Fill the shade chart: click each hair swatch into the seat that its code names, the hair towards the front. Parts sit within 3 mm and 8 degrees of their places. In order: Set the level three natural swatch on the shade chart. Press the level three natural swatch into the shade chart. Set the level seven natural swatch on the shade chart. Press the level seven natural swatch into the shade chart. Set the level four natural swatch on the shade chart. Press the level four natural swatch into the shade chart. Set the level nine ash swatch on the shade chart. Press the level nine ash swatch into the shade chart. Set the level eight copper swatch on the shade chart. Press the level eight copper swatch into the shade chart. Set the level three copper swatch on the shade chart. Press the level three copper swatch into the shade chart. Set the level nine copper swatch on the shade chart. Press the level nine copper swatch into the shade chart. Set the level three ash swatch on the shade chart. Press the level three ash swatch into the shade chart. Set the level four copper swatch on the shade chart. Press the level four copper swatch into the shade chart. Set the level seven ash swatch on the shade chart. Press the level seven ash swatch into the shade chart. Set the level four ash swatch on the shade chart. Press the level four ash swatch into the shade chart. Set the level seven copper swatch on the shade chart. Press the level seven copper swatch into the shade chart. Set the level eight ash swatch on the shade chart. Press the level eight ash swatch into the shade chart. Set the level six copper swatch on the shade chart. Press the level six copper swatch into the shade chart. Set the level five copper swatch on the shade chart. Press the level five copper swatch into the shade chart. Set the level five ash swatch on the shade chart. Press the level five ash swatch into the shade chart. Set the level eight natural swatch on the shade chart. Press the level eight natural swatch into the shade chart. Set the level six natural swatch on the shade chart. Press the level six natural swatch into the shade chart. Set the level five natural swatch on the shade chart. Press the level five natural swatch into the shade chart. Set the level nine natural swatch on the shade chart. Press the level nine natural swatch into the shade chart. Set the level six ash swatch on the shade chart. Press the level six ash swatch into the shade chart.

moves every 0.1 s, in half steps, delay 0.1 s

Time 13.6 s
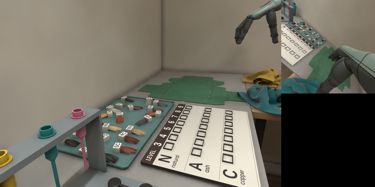C518 R626516467500600500405500530115t519487648i527625649m505626650r484626645e645504391

hold
Rm500498500
Ri497500500m500477498r500488501
Ri495500500m501448482r500451492
Ri493500499m502435455r502429465
Rm502452449r503438437
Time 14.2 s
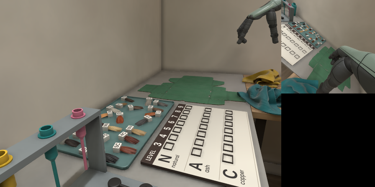C518 R626516467500600500405500530100t519487648i524625649m506587641r483594644e645504391

Rm502478463r503470443
Rm501495485
Rm501498492r500500491
Ri499500500m500500494r500500498
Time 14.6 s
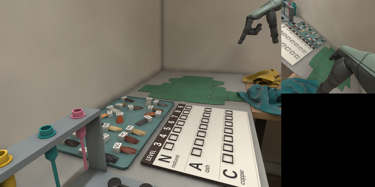C518 R626516467500600500405500530081t520487647i520621650m508553595r486548581e645504391

R485504499500498500500t500503501i500497500
R465508497502492500500t500507501i500494500m500500498
R441516492504486499500t500510501i500491500
R421524486506484499500t500511501i500491500
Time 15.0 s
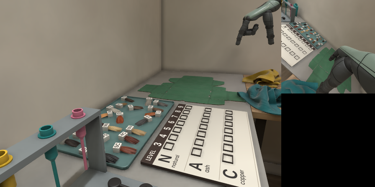C518 R621517467500600501403500526073t520492649i520615650m508553590r486548580e643504391

R408528480506480499500t500511500i500490500
R403530475506478499500t500511500i500489500
R402532471506478499500t500510500i500489500
R402532469506478501500t500510500i500489500
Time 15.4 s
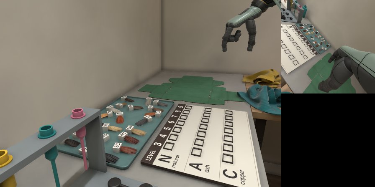C518 R600524463501600506401500511053t520506649i520602650m508552590r486548580e632511389

R402532469506478501500t500510500i500489500
R404532469506478501500t500509500i500489500
R405532467506478501500t500509500i500495500
R407534464504478501500t500510500i500495500
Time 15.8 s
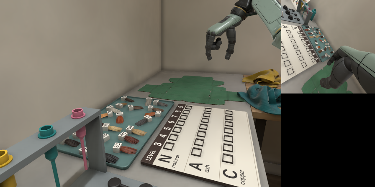C518 R579531456500599511400500494035t520517649i520589650m508552590r486548580e620517385

R404532463505478503500t500499500i500498500
R406532462507478503500t500503499i500492499m500500499r500500499
R408532462507478503500t500501500i500498500m499500500r500501500
R408534462507478503500t500505500m500500501
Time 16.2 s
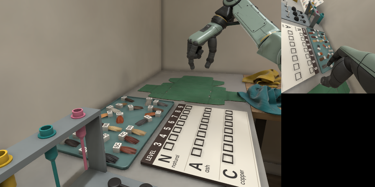C518 R558538448497599515403500477028t520521649i520584650m508552589r486548580e609522380

R408534460507478503500t500505500m500500501
R410534460505478503500t500505499i500495499m500500499r500500499
R409534458505478503500t500502500i499500500m500501500r500499500
R409534458507478503500
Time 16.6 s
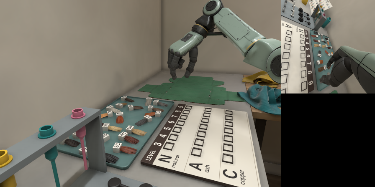C518 R537546440492598518408500461021t520527648i520583650m508552589r486549579e599525375

R411534457507478503500m500500501
R411532455505478505500i500501500
R411532453505478505500
R413534453505478505500
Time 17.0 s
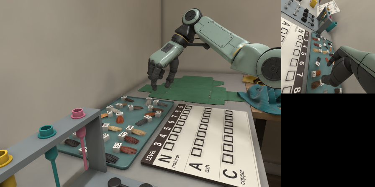C518 R517554430487597521416500446023t520527649i520585650m508552590r486548580e589525370

R414534451505478505500
R416532450505478505500
R418532450505480505500
R424530450504480507500
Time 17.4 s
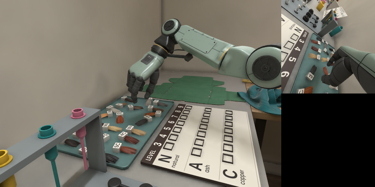C518 R497561419481596522426500432023t520527649i520585650m508552590r486548580e580523365

R439526453503484505500
R455520462503488504500
R475510477503492504500
R490502490
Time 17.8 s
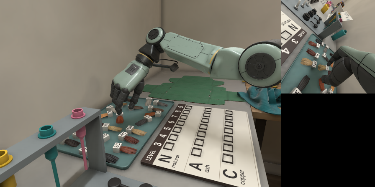C518 R485567410475595521435500424023t520527649i520585650m508552590r486548580e573521361

hold
hold
hold
R500494502
R500480500e500480502
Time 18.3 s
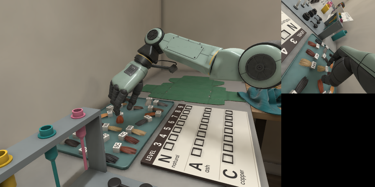C518 R484567409475594522435500424023t520527649i520585650m508552590r486548580e572522360

R500464500e500462500
R502456500e500454500
R502458500e500456500
R500468500e500464500
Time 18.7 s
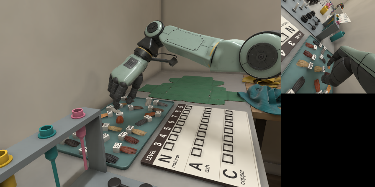C518 R484560410474594522435500424023t520527649i520585650m508552590r486548580e572515361

R500484500
hold
R500500500
hold
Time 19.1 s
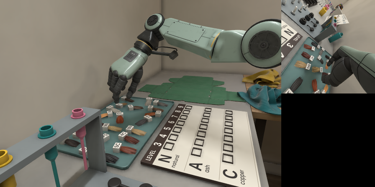C518 R484556410475594522435500424023t520527649i520585650m508552590r486548580e572510361

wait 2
R499500496
B501500499
R499500496 B501500497
R501500496 B502500496
